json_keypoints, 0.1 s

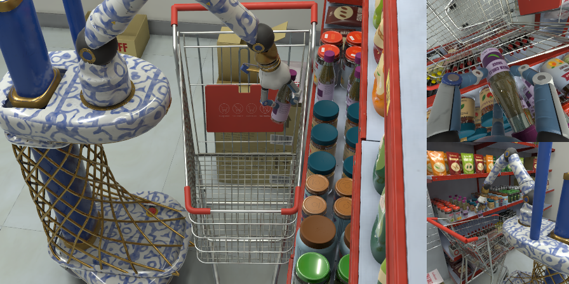R 565 63 446, 25 18 -95, 70 64 31, 42, tips 0 -27 145, 29 15 147, -24 14 146. Base. Camera 669 -1261 1593, -17 69 -70, 98 19 -5
{"arm": {"points": [534.8, 41.0, 559.9, 543.0, 42.7, 436.2, 586.8, 82.8, 455.5], "thumb": [0.0, -27.2, 145.1], "index": [28.5, 15.5, 146.9], "middle": [-24.1, 14.0, 145.5]}, "base": [0.0, 0.0, 0.000]}

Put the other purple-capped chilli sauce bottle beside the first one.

{"arm": {"points": [551.0, 46.8, 572.5, 567.8, 54.5, 451.5, 599.7, 85.9, 467.3], "thumb": [0.0, -5.2, 135.1], "index": [-7.3, -2.8, 125.9], "middle": [7.8, 1.8, 128.5]}, "base": [-0.1, 0.0, 0.000]}
